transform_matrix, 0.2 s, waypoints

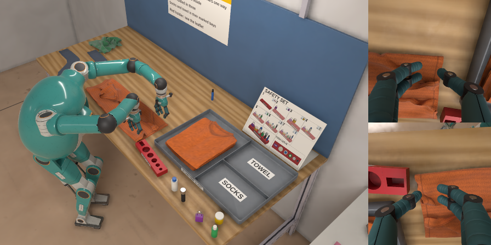R 433 12 75, -2 2 -100, -71 70 2, 28, tips 0 -23 145, 12 21 147, -12 22 147. L 568 163 77, -1 1 -100, 72 -69 -1, 27, tips 0 22 146, 12 -21 147, -12 -22 147. Base. Camera 877 -1422 1488, -8 73 -68, 99 10 -1
right matrix: -0.705 -0.709 -0.018 0.433 -0.710 0.705 0.016 0.012 0.001 0.024 -1.000 0.075; gripper: 0.028; thumb: 0.000 -0.023 0.145; index: 0.012 0.021 0.147; middle: -0.012 0.022 0.147
left matrix: 0.689 0.725 -0.008 0.568 0.725 -0.689 0.008 0.163 0.000 -0.011 -1.000 0.077; gripper: 0.027; thumb: 0.000 0.022 0.146; index: 0.012 -0.021 0.147; middle: -0.012 -0.022 0.147
base: 0.000 0.000 0.000

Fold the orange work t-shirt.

right matrix: -0.702 -0.712 -0.016 0.433 -0.712 0.702 0.019 0.017 -0.002 0.025 -1.000 0.073; thumb: 0.000 -0.022 0.145
left matrix: 0.689 0.725 -0.004 0.570 0.725 -0.689 0.008 0.161 0.003 -0.008 -1.000 0.075; gripper: 0.026; middle: -0.012 -0.021 0.147
